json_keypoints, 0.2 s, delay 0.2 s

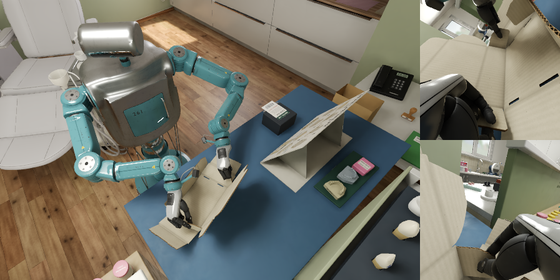R 694 -125 61, 52 15 -84, 50 -85 16, 0, tips 15 39 124, 17 50 125, 6 44 65. L 618 117 28, 42 5 -91, -72 62 -30, 0, tips 9 -36 106, 22 -39 99, 6 -45 63. Base. Camera 1011 -197 898, -54 33 -77, 58 81 -6
{"right": {"points": [631.6, -142.8, 161.7, 689.1, -116.0, 59.3, 699.1, -133.0, 62.5], "thumb": [15.3, 38.7, 124.5], "index": [16.8, 50.1, 125.2], "middle": [6.3, 43.8, 64.8]}, "left": {"points": [568.2, 111.3, 136.5, 611.2, 123.4, 24.7, 625.7, 111.0, 30.7], "thumb": [8.8, -36.1, 106.0], "index": [21.9, -39.1, 99.5], "middle": [6.3, -45.3, 63.3]}, "base": [0.0, 0.0, 0.000]}

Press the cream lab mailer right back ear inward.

{"right": {"points": [628.7, -134.6, 159.0, 686.5, -108.1, 56.7, 694.3, -126.4, 58.3], "thumb": [18.6, 68.9, 110.3], "index": [22.5, 21.8, 110.2], "middle": [6.3, 44.8, 62.6]}, "left": {"points": [568.2, 111.8, 136.1, 595.4, 137.2, 17.7, 641.6, 97.9, 37.0], "thumb": [14.9, -2.6, 124.8], "index": [14.6, -88.4, 126.2], "middle": [6.3, -43.3, 73.6]}}
